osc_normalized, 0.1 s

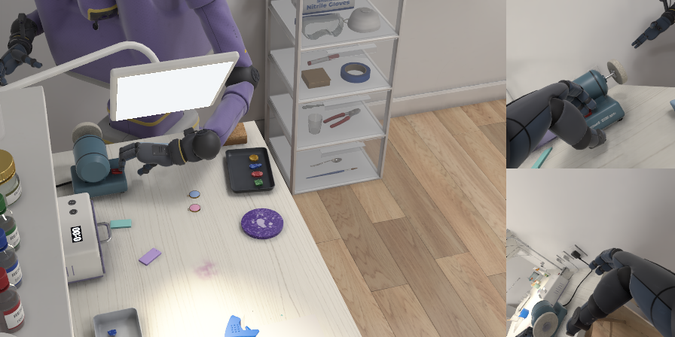R 368 -113 154, 36 92 -14, 90 -38 -19, 83, tips 17 -11 104, 26 92 107, 7 92 107. L 443 296 43, 24 -58 -78, -57 57 -59, 39, tips 17 -14 106, 26 -68 107, 7 -68 107. Camera 1583 1280 1208, -68 -38 -62, -49 87 0

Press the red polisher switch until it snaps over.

[0.000, 0.000, 0.000, 0.000, 0.000, 0.000, -1.00, 0.000, 0.000, 0.000, 0.000, 0.000, 0.000, 0.000, 0.000, 0.000, -0.004, 0.004, 0.029, 0.000, 0.000, 0.000, 0.17, 0.000, 0.000, 0.000, 0.000, 0.000, 0.000, 0.000, 0.000, 0.000]
